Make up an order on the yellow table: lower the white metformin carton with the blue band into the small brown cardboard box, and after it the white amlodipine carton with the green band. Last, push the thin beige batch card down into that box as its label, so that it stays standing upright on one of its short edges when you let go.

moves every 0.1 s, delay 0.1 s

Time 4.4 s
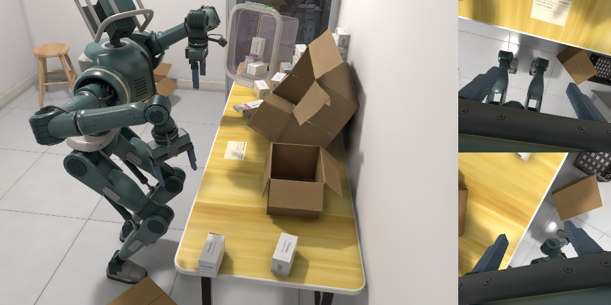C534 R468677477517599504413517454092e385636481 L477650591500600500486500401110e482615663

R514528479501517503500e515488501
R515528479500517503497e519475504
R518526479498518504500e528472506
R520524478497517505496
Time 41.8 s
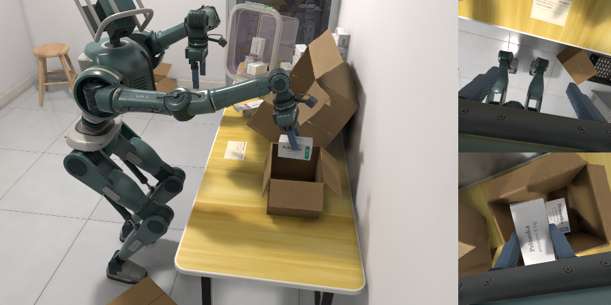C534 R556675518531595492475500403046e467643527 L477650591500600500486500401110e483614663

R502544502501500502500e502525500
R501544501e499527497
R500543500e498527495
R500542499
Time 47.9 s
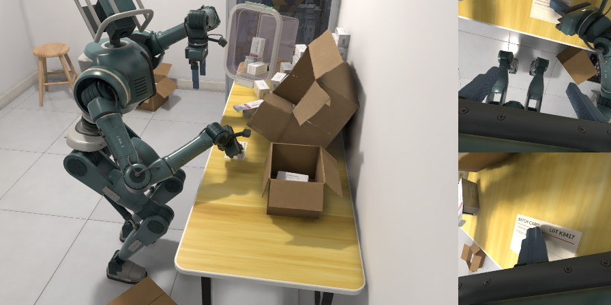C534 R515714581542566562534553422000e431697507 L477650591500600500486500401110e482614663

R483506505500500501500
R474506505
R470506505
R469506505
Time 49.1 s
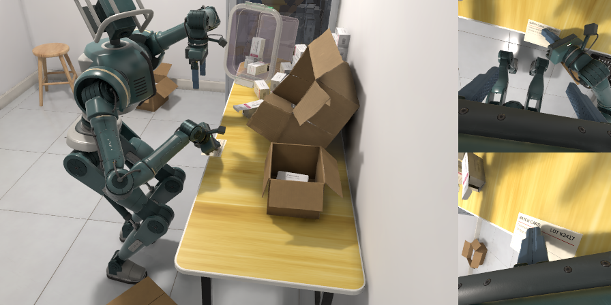C534 R492712584542565563533554423004e417697500 L477650591500600500486500401110e482615663

R488492489514504504505
R485497487517505505500e464495487
R485499487518505505505e463495489
R486500487518505504500
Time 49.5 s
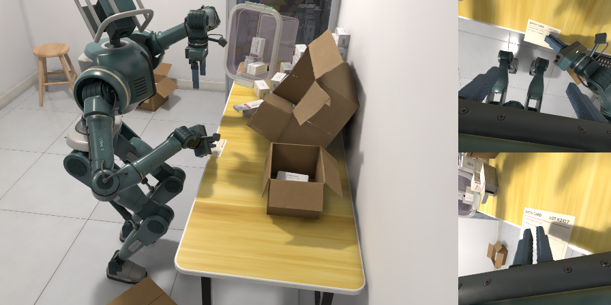C534 R487710579543552574524573436013e404695495 L477650591500600500486500401110e482614663

R486500486518505504504
R486500486518505505500
R487500486517505505504
R488499487517505504500e466510510
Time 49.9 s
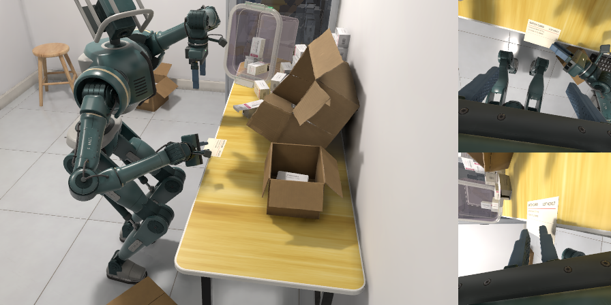C534 R481710574546534582515588455021e390691492 L477650591500600500486500401110e482615663

R487499487518505504504e459534533
R486501486518505504500e456551556
R486503485518505505505e461551568
R487504485518505505500e472541569
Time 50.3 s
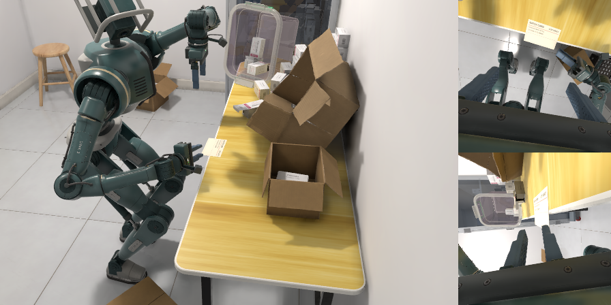C534 R475710567551515585507597478030e373708512 L477650591500600500486500401110e482615663

R488504487517504505500e481528559
R489504489515504504500e487517545
R492503492511503503500e492510529
Re497505514
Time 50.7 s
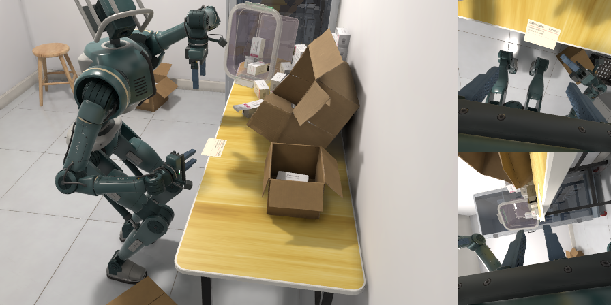C534 R470712562556500583501600499030e367716531 L477650591500600500486500401110e483615663

R499500499501500500503
R500499500500500500500
hold
hold
hold
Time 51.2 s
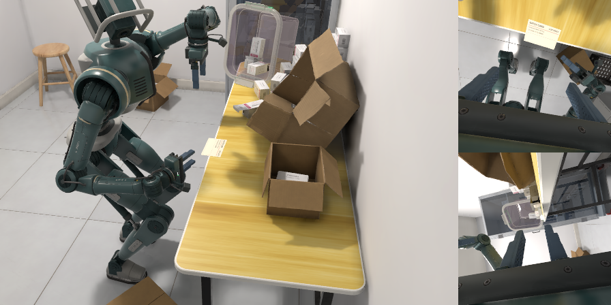C534 R470711561556500583500600500033e367717533 L477650591500600500486500401110e482615663

R504504506500501500500
R508508513500502500497e505507516
R512512521500503500500e508512528
R515513526500504500497e511513535
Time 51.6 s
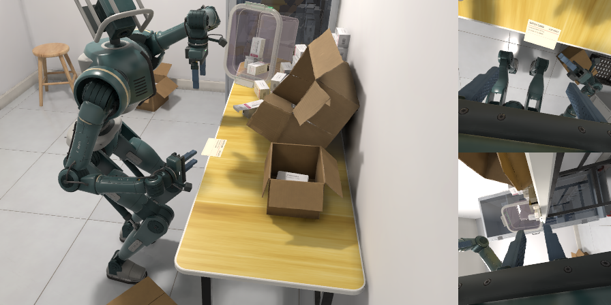C534 R473714566558499581500600500030e369720539 L477650591500600500486500401110e482614663

R517509526e512510528
R516503524500501500497e513507516
R513501519e511505508
R510501513499500500497
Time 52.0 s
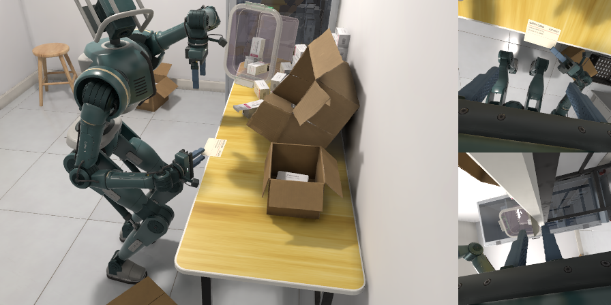C534 R480717576561499580501600501024e374723547 L477650591500600500486500401110e482615663

R505500507
R501500502500500500497
hold
R500500500500500500497
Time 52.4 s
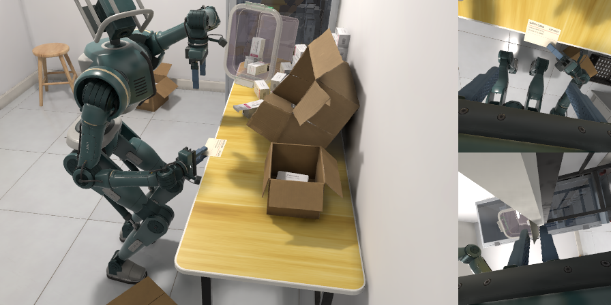C534 R481717578560500580501600500018e375723548 L477650591500600500486500401110e482615663

hold
R500500500500500500497
hold
R500500500500500500497
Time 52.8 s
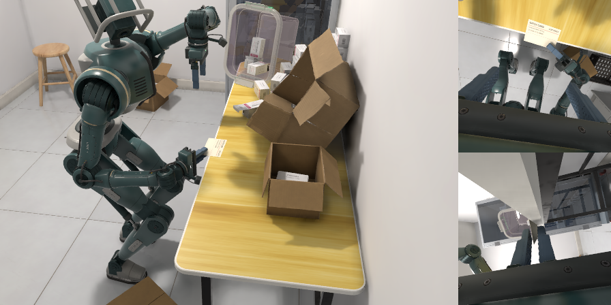C534 R481717578560500580501600500012e375723548 L477650591500600500486500401110e482615663

hold
R500500500500500500497
hold
hold
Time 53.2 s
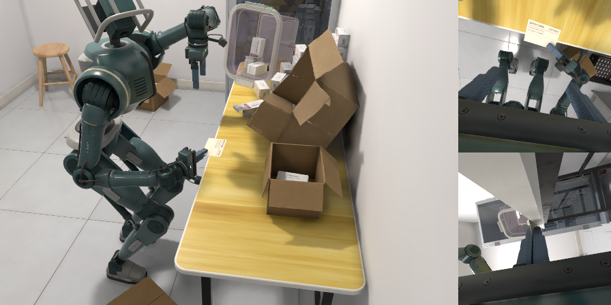C534 R481717578560500580501600500000e375723548 L477650591500600500486500401110e482615663

hold
R500491499
R502481496498500501500
R507472487493500502500
R512468477488501503500
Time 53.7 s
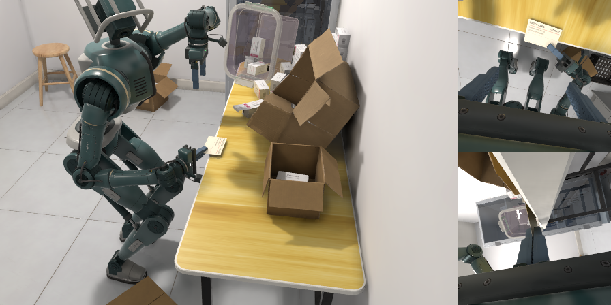C534 R482712577560502580500600498000e377723543 L477650591500600500486500401110e482615663

R516465470484501503500e531494457
R518465467483500503500
R519465466483500504500
R518465466482501504500
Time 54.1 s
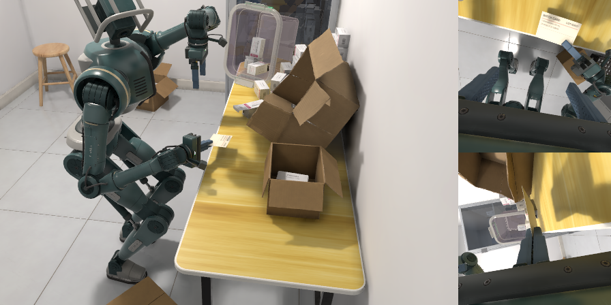C534 R488697564560523577495597475000e392719522 L477650591500600500486500401110e482614663

R518464465482501504500
R518464465482501504500
R518465465482501504500
R517465465482500504500e540457469
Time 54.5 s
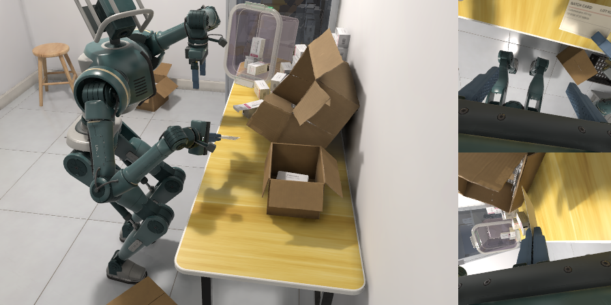C534 R496682549558546567488586451000e410703503 L477650591500600500486500401110e482615663

R517464464483500504500
R518463464482501503500
R518463464482501503500
R519464464482501504500
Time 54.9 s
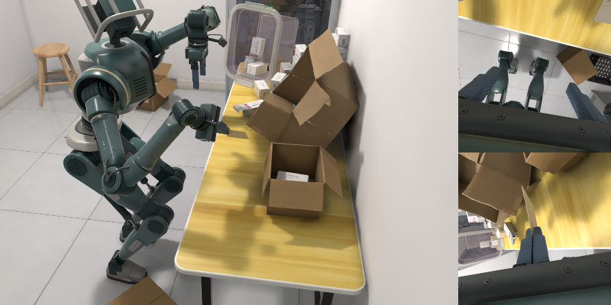C534 R503667534555566552483569430000e425683493 L477650591500600500486500401110e482614663

R522467467482501504500e528448492
R525472470482500504500e522447494
R530478474481501503500e522450500
R536484478481501503500e526458509
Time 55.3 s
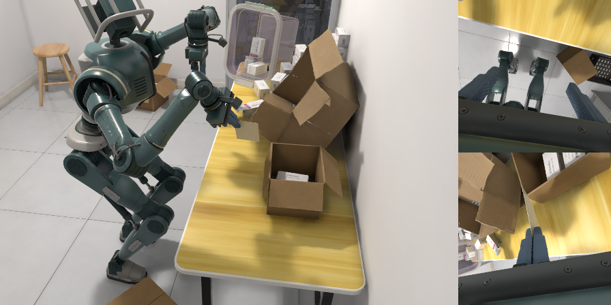C534 R513655520550580532478548415000e435662491 L477650591500600500486500401110e482614663

R542491485481501503500e530461516
R546497490481500503500e533468523
R550503494481500503500e536472532
R553508497482500503500
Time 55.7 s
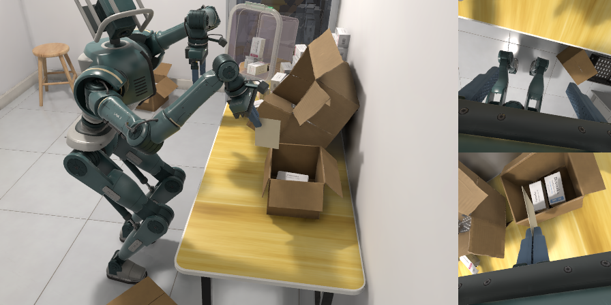C534 R530652513545589509476521405000e449647501 L477650591500600500486500401110e482615663

R550515499483501502500
R543522499485500502500
R530531500490500501500
R518536502495500500500
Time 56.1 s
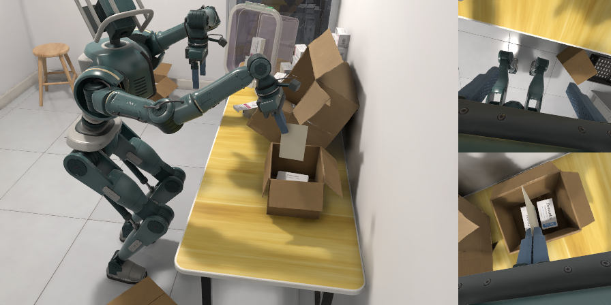C534 R549659511540591488474499403000e460642514 L477650591500600500486500401110e482614663

R508534502498499500500
R503525502
R501513501
hold
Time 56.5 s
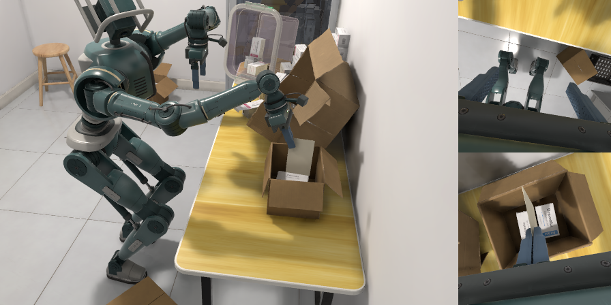C534 R552671512539591486475496403000e460648514 L477650591500600500486500401110e482615663

hold
R500500501
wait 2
R500508501
R500516501
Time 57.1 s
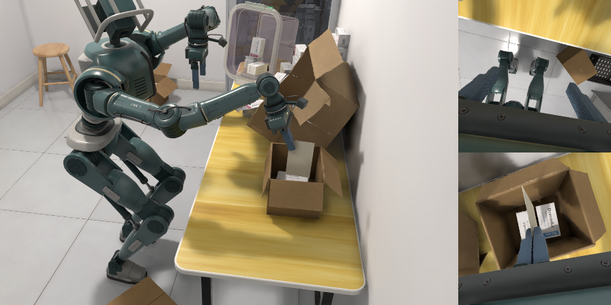C534 R552672512540591486475496403000e460648513 L477650591500600500486500401110e482615663

R500523501
R500525501
R500527501
R500527500
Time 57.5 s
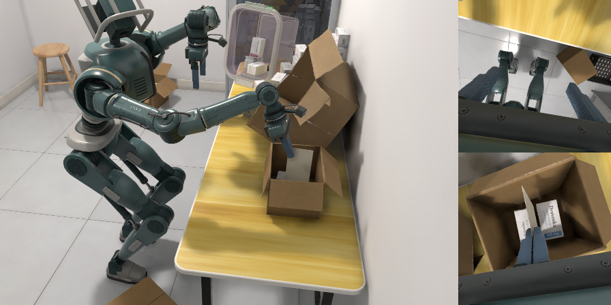C534 R552682513540591486475496403000e459654512 L477650591500600500486500401110e482615663

R500525500
R500522501
R500517501e499510500
R500512501e500508501
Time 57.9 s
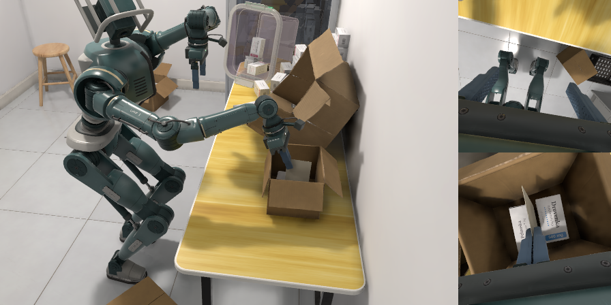C534 R552692513540591486475496403000e458659511 L477650591500600500486500401110e482615663

R501506501e501505502
hold
R500503500
hold
